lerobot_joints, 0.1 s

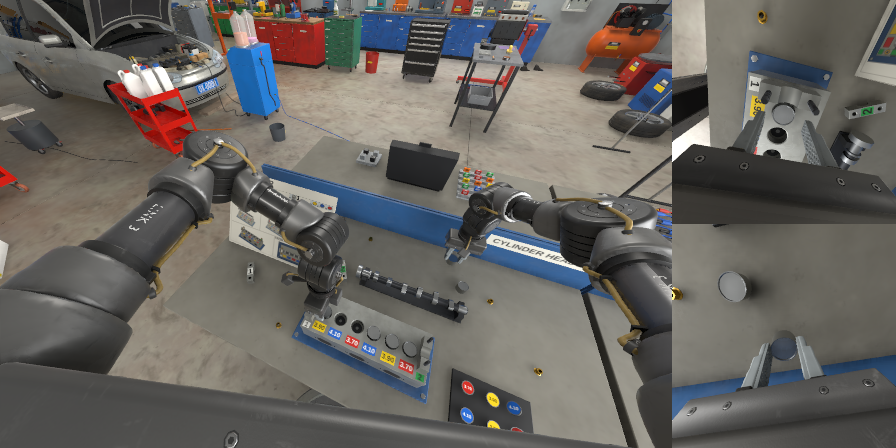R joints 78 27 -115 52 -59 10 134, 616 -367 48, 0 0 -100, 26 97 0, 34. L joints 87 5 -116 117 -67 -14 94, 364 65 120, 0 0 -100, 96 -29 0, 52. Torso joints 909. Base. Camera 129 8 736, 66 7 -75, 11 -99 0
{"right_j1.pos": 78.4, "right_j2.pos": 27.3, "right_j3.pos": -115.3, "right_j4.pos": 51.7, "right_j5.pos": -59.2, "right_j6.pos": 9.8, "right_j7.pos": 134.3, "right_grip.pos": 31, "left_j1.pos": 87.5, "left_j2.pos": 4.7, "left_j3.pos": -116.1, "left_j4.pos": 117.5, "left_j5.pos": -67.2, "left_j6.pos": -14.0, "left_j7.pos": 93.6, "left_grip.pos": 47, "t1.pos": 909.1, "forward.pos": 0.0, "left.pos": 0.0, "turn_left.pos": 0.0}

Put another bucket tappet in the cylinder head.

{"right_j1.pos": 82.3, "right_j2.pos": 30.1, "right_j3.pos": -114.7, "right_j4.pos": 69.8, "right_j5.pos": -61.0, "right_j6.pos": 3.1, "right_j7.pos": 136.7, "right_grip.pos": 27, "left_j1.pos": 92.3, "left_j2.pos": 9.3, "left_j3.pos": -113.5, "left_j4.pos": 122.1, "left_j5.pos": -68.6, "left_j6.pos": -10.0, "left_j7.pos": 95.9, "left_grip.pos": 84, "t1.pos": 910.1, "forward.pos": -0.1, "left.pos": 0.0, "turn_left.pos": 0.0}
